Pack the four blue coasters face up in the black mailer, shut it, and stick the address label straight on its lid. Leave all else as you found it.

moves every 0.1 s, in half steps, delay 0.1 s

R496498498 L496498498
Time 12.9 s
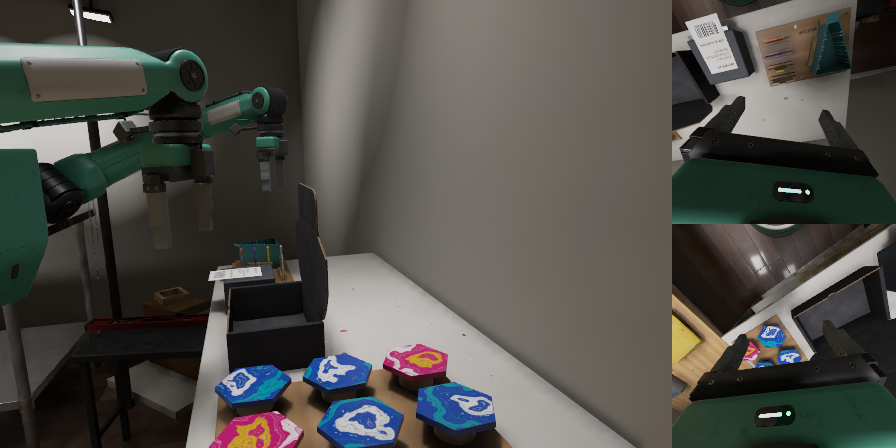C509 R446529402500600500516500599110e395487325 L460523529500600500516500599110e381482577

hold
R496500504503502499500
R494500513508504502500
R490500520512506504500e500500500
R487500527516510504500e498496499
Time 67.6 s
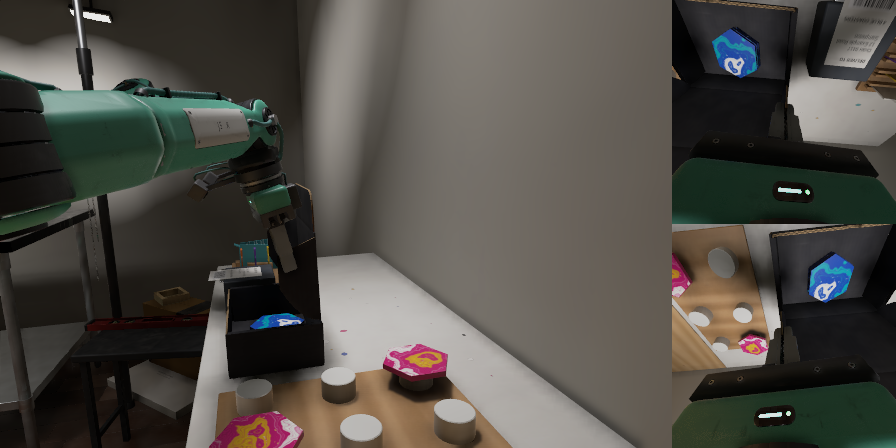C509 R481544411525597507471501596002e442498318 L469543465526597504484500599002e382468515

R472514502511518474500 L477514488505482471500e486496511
R470516496511510470500e494500477 L473518491505490467500e487510522
R473518496509504469500 L474522494507496468500e491518527
R476520495508500470500 L475522496506500470500e496520522
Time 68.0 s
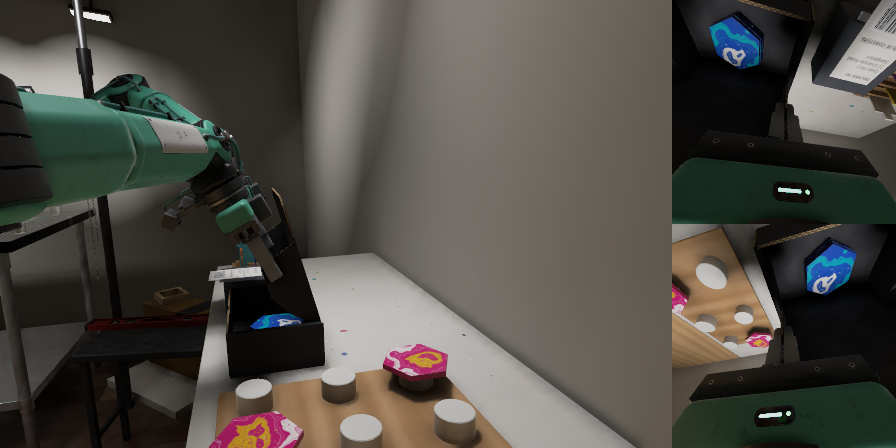C509 R475548411547588509482499598002e441497314 L465546463547588512473501596002e378465517

R479522494508498470500 L477524497507500468500e502524519
R479524494509500469500 L479526496509500469500e509538522
R479524494509500469500 L481526497506500470500e514546521
R482526496508500470500 L483528498506500470500
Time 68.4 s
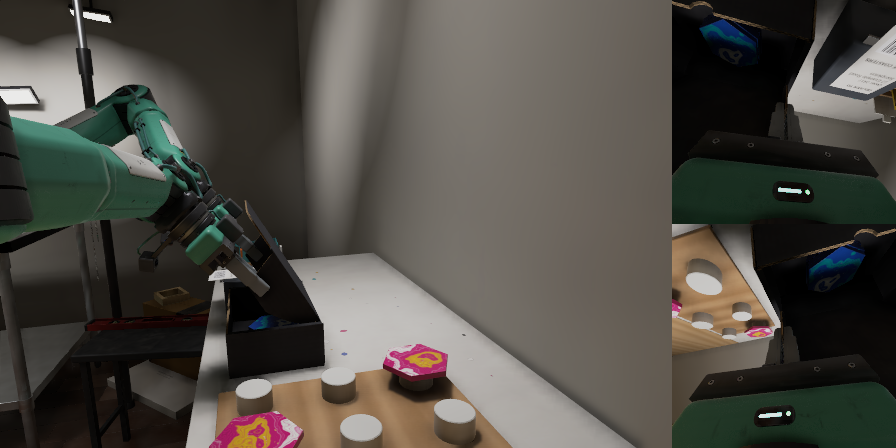C509 R471553410568572514482498598002e440499311 L460551461567572516474502597002e377470522

R484526496508500470500 L485528499506498470500
R484528496509500469500 L487530498507498468500
R487530496509500469500 L489530499507500468500e530570508
R488530496509500469500e508536515 L489530499507500468500e529590514
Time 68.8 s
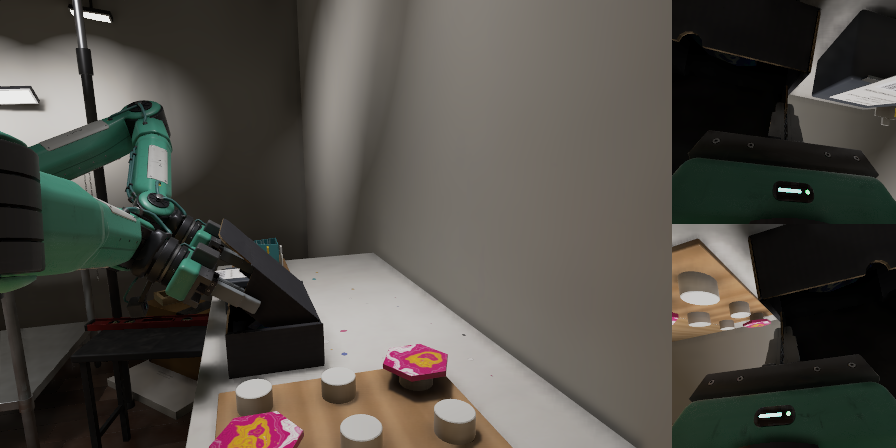C509 R468558409582555517481497598002e442505312 L457556461581555519475503597002e382479524

R491522500507500477500 L493524501505498476500e522576509
R496510500503498490500 Le510538507
R496500498501498498500
hold
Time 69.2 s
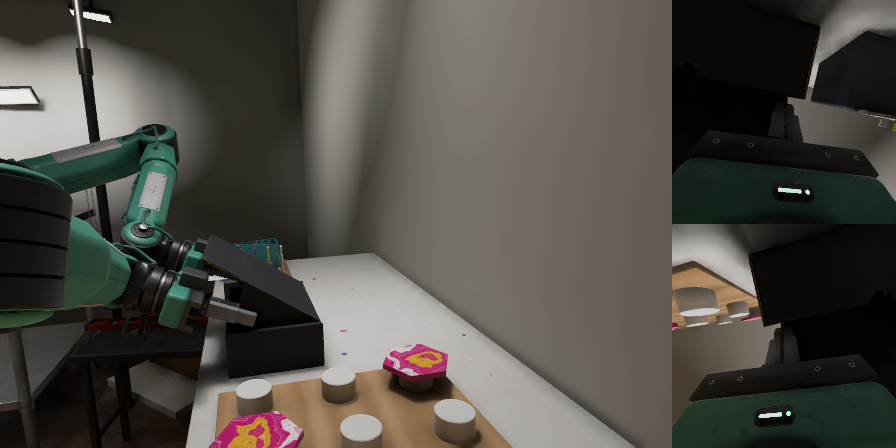C509 R467563409590539519481497598002e443511315 L456561460590538521476504597002e386493526

L499500502500498500500
hold
L499500502
L499500502500498500540
L499500502500498500540
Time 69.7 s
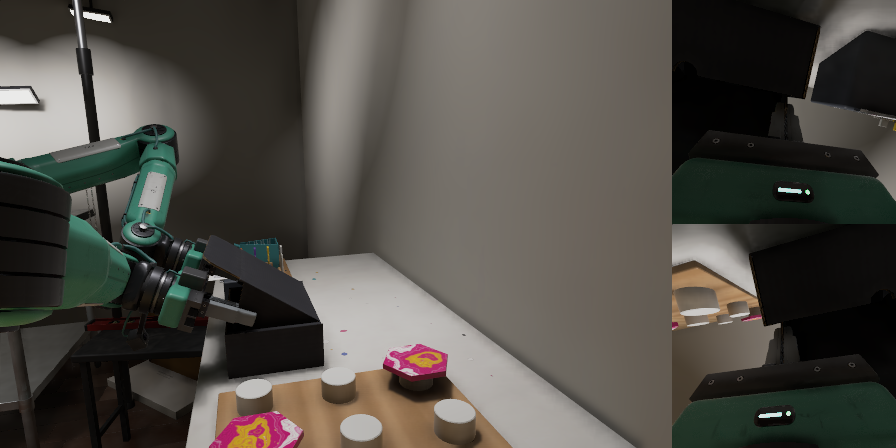C509 R467563409590539519481497598002e443511315 L456561460590539521476504597002e386493526

L499500502500498500540
L498498499500500500540
L498496499500500500540
L498496499500500500540
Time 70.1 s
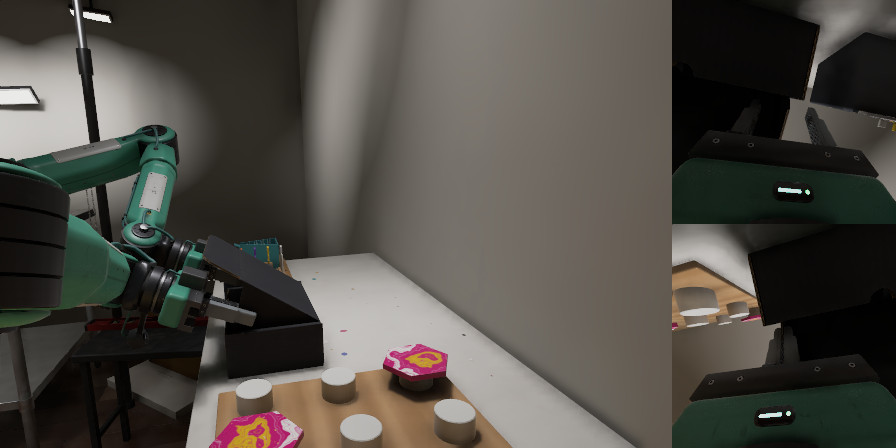C509 R467563409590539519480497598002e443511315 L456562461590539521475504597077e386494526

L498498499500500500524
hold
hold
L496498500
L479490505
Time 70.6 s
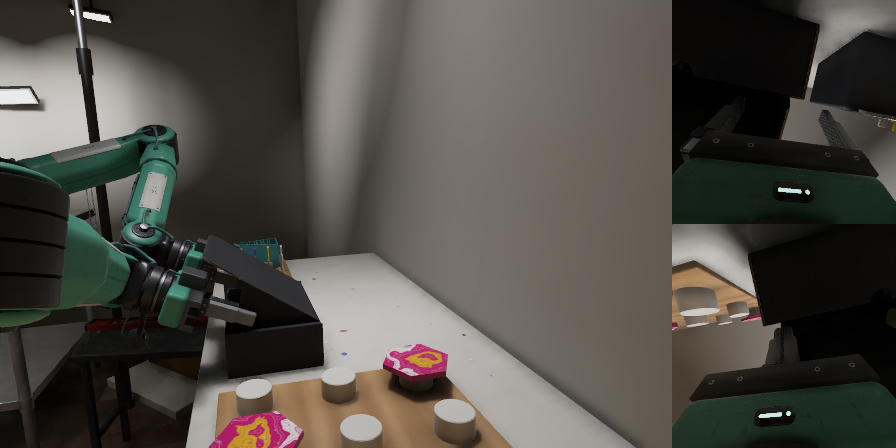C509 R467563409590539519480497598002e443511315 L456561461590539522475504597110e386494526

L454480517e471484523
L448466537499510506500e427470553
L460454558496524516500e367462588
L477448569493534523500e329478601
